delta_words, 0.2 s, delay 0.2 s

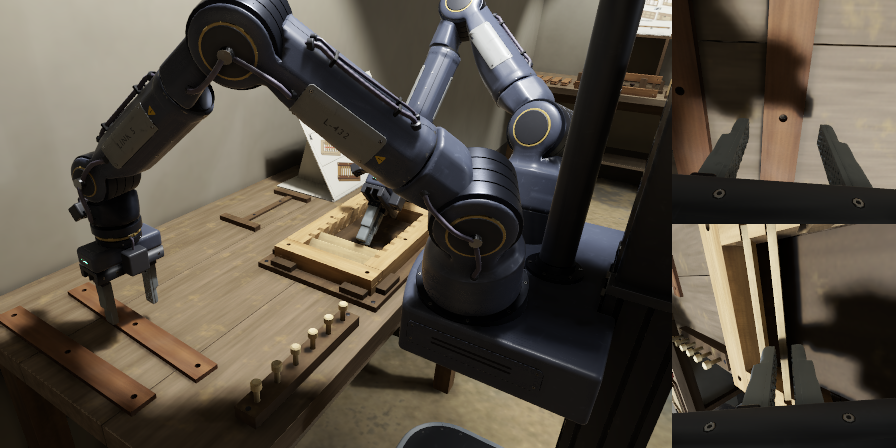R 69 464 880, -39 71 -59, 38 71 59, 13. L -314 472 647, 0 100 0, 60 0 80, 60. Base. Camera 1338, 1 44 90, 100 -2 0

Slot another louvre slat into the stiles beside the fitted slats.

R right 44 up 27 away 62 tipaway 4 tipright 3 open 8 L right 0 B500500500
